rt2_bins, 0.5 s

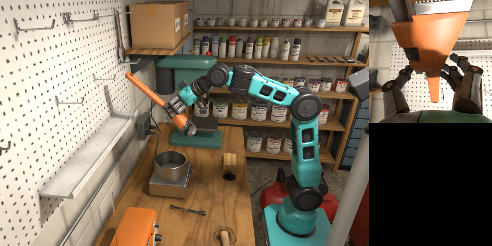R 563 -5 508, 79 -8 -61, 6 100 -6, 53, tips 0 -41 122, 19 42 123, 0 27 123, -19 24 123. Camera 374 890 892, 13 -89 -44, -99 -14 0

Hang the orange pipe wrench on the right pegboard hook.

0 132 143 138 127 132 128 162 128 128 128 128 128 128 128 128 128 128 128 128
